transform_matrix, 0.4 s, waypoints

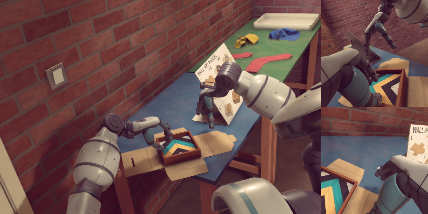R 855 33 117, -8 22 -97, 100 1 -8, 119, tips 21 -14 152, 30 130 154, 6 130 155. L 806 233 80, -3 -45 -89, -53 76 -37, 30, tips 21 -33 153, 30 -83 155, 6 -83 154. Base. Camera -302 391 847, 87 -13 -47, -22 -97 -13
right matrix: 0.011 0.997 -0.080 0.855 0.975 0.008 0.223 0.033 0.222 -0.081 -0.972 0.117; gripper: 0.119; thumb: 0.021 -0.014 0.152; index: 0.030 0.130 0.154; middle: 0.006 0.130 0.155
left matrix: -0.848 -0.530 -0.027 0.806 -0.463 0.763 -0.451 0.233 0.259 -0.370 -0.892 0.080; gripper: 0.030; thumb: 0.021 -0.033 0.153; index: 0.030 -0.083 0.155; middle: 0.006 -0.083 0.154
base: 0.000 0.000 0.000

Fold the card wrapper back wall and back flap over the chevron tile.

right matrix: 0.009 0.997 -0.082 0.885 0.987 0.004 0.162 0.069 0.162 -0.083 -0.983 0.108
left matrix: -0.668 -0.744 -0.017 0.798 -0.628 0.576 -0.524 0.222 0.399 -0.340 -0.851 0.085; gripper: 0.031; index: 0.030 -0.083 0.154
